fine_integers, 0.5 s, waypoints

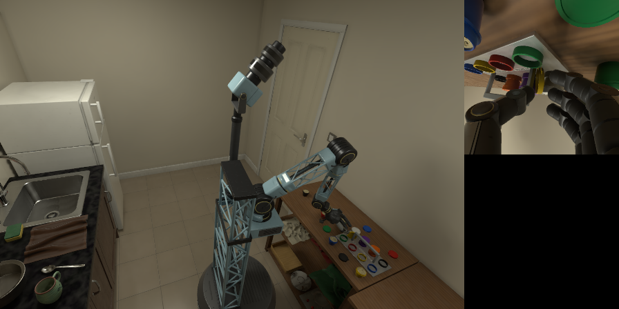R 691 -89 75, 65 -46 -61, 49 86 -13, 20, tips 0 -23 176, 30 20 178, 0 20 178, -30 20 178. Base. Camera -406 -870 1261, 25 81 -53, 96 -25 7
69081,-8852,7520,5035,21986,-4264,1951,0,-2287,17573,3034,2022,17774,0,1994,17819,-3034,1995,17777,0,0,0

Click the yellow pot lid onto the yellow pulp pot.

71293,-10482,5682,5627,21527,-4131,1965,0,-2311,17532,3034,2076,17816,0,1958,17789,-3034,1974,17785,-1,0,0
